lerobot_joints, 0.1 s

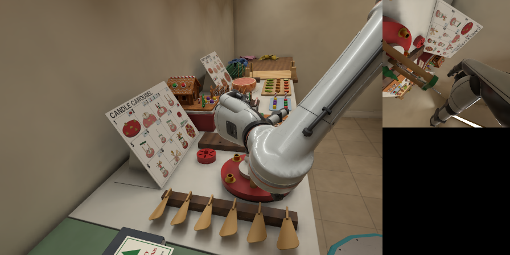R joints -18 48 85 -122 125 -2, 613 -92 254, -56 -83 1, 83 -56 -4, 95, tips 22 -14 176, 22 143 177, 9 62 106, -14 57 93, -30 55 85. Torso joints 536. Base. Camera 767 499 485, 3 -91 -41, -100 1 -10
{"j1.pos": -18.4, "j2.pos": 47.9, "j3.pos": 84.9, "j4.pos": -122.4, "j5.pos": 124.9, "j6.pos": -1.9, "grip.pos": 70, "thumb_x.pos": 21.8, "thumb_y.pos": -13.8, "thumb_z.pos": 175.8, "index_x.pos": 21.8, "index_y.pos": 143.0, "index_z.pos": 177.4, "middle_x.pos": 8.7, "middle_y.pos": 61.8, "middle_z.pos": 105.7, "ring_x.pos": -13.8, "ring_y.pos": 56.9, "ring_z.pos": 93.4, "little_x.pos": -30.1, "little_y.pos": 55.1, "little_z.pos": 84.8, "t1.pos": 536.0, "forward.pos": 0.0, "left.pos": 0.0, "turn_left.pos": 0.0}

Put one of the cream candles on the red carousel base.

{"j1.pos": -18.0, "j2.pos": 46.2, "j3.pos": 85.4, "j4.pos": -122.4, "j5.pos": 124.5, "j6.pos": -2.8, "grip.pos": 57, "thumb_x.pos": 21.3, "thumb_y.pos": -1.5, "thumb_z.pos": 176.3, "index_x.pos": 21.3, "index_y.pos": 127.8, "index_z.pos": 177.8, "middle_x.pos": 8.4, "middle_y.pos": 61.4, "middle_z.pos": 106.3, "ring_x.pos": -13.9, "ring_y.pos": 56.9, "ring_z.pos": 92.8, "little_x.pos": -29.7, "little_y.pos": 55.1, "little_z.pos": 84.8, "t1.pos": 536.1, "forward.pos": 0.0, "left.pos": 0.0, "turn_left.pos": 0.0}
